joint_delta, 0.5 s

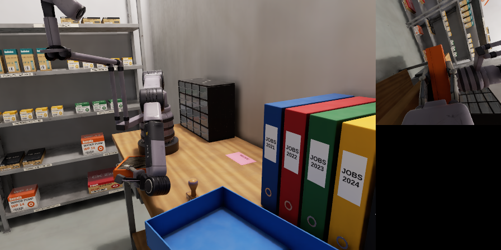R joints 62 90 59 -34 107 -100, 74 -374 55, -86 48 -16, -8 18 98, 33. Camera 587 -1050 455, -36 89 -27, 93 36 -5

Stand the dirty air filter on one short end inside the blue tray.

R408349664514398572467
